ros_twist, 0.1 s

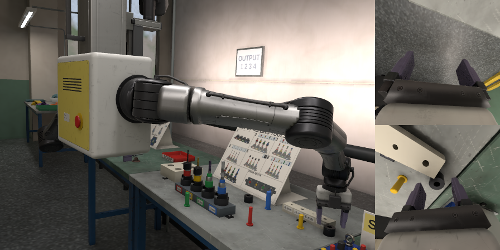R 561 -459 47, 0 0 -100, 55 -83 0, 58. L 257 368 118, 0 0 -100, 0 -100 0, 94. Base. Camera -395 -918 458, 62 78 -13, 78 -62 4

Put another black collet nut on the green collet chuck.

right_twist: {linear: {x: -0.009, y: -0.001, z: -0.063}, angular: {x: 0.00, y: 0.01, z: 0.17}}
right_gripper: {position: 0.058}
left_twist: {linear: {x: 0.000, y: 0.000, z: 0.000}, angular: {x: 0.00, y: 0.00, z: 0.00}}
left_gripper: {position: 0.094}
cmd_vel: {linear: {x: 0.000, y: 0.000}, angular: {z: 0.00}}
